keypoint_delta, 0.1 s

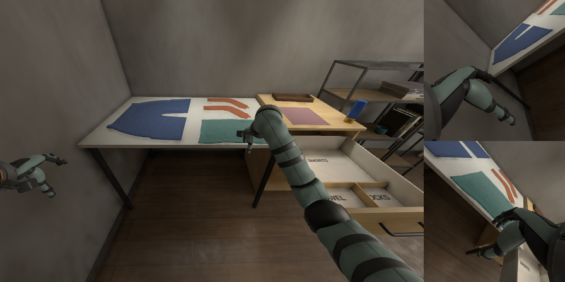R 159 376 463, 0 100 0, 2 0 100, 61, tips 13 2 104, 18 76 106, 3 77 105. L -427 332 252, -2 97 24, 34 24 -91, 81, tips 13 10 103, 18 -89 104, 3 -90 105. Base. Head -5 22. Camera 1258, 1 61 79, 100 -2 0

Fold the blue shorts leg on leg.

R500500500t500500500i500500500m500500500 L456478506519499531488487512 B500500500 E500500
